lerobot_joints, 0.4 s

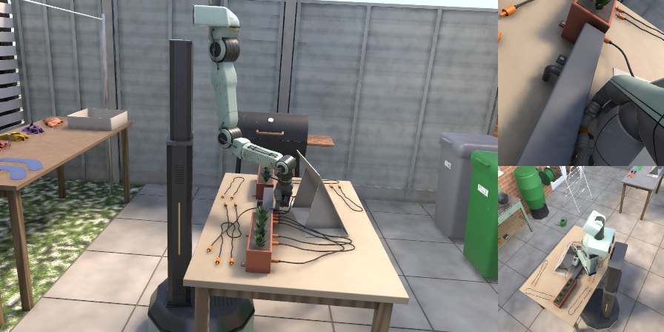R joints 45 2 84 18 -98 -113, 340 -213 27, -15 -24 -96, 33 90 -28, 0, tips 19 42 128, 25 68 132, 8 54 76, -13 51 68. Torso joints 832. Base. Camera -33 -1981 803, 12 95 -30, 99 -11 5
{"j1.pos": 45.3, "j2.pos": 2.0, "j3.pos": 84.0, "j4.pos": 17.7, "j5.pos": -97.8, "j6.pos": -113.2, "grip.pos": 0, "thumb_x.pos": 19.3, "thumb_y.pos": 42.4, "thumb_z.pos": 128.3, "index_x.pos": 24.6, "index_y.pos": 68.1, "index_z.pos": 131.7, "middle_x.pos": 8.4, "middle_y.pos": 54.4, "middle_z.pos": 75.7, "ring_x.pos": -13.2, "ring_y.pos": 51.4, "ring_z.pos": 68.0, "t1.pos": 831.6, "forward.pos": 0.0, "left.pos": 0.0, "turn_left.pos": 0.0}

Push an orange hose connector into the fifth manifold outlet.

{"j1.pos": 45.1, "j2.pos": 2.0, "j3.pos": 84.2, "j4.pos": 18.0, "j5.pos": -97.7, "j6.pos": -113.1, "grip.pos": 1, "thumb_x.pos": 18.4, "thumb_y.pos": 41.3, "thumb_z.pos": 127.5, "index_x.pos": 24.1, "index_y.pos": 70.3, "index_z.pos": 132.1, "middle_x.pos": 8.4, "middle_y.pos": 54.5, "middle_z.pos": 75.6, "ring_x.pos": -13.2, "ring_y.pos": 51.4, "ring_z.pos": 67.9, "t1.pos": 831.4, "forward.pos": -0.3, "left.pos": 0.0, "turn_left.pos": 0.0}
